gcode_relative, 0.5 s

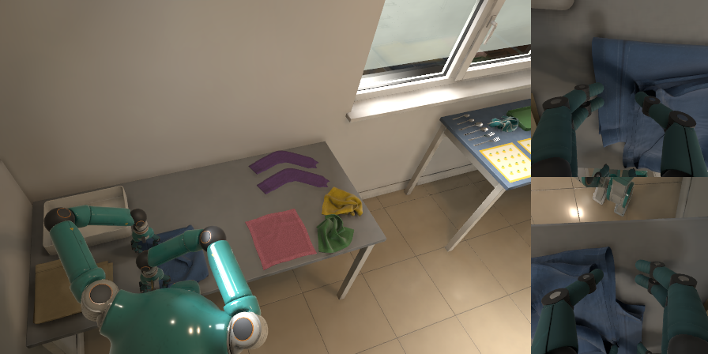R 240 193 42, 1 -1 -100, -50 86 -1, 44, tips 0 -31 145, 12 30 146, -12 30 146. L 413 302 42, 0 1 -100, 50 -87 -1, 44, tips 0 31 146, 12 -30 147, -12 -30 147. Base. Camera -356 -276 1567, 65 6 -76, 17 -98 7

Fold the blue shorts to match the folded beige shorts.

T1 G91 G1 X3.6 Y2.7 Z20.8 A0.0 B0.0 C0.0 S44.8
T2 G91 G1 X-1.0 Y0.8 Z17.2 A0.0 B0.0 C0.0 S44.0
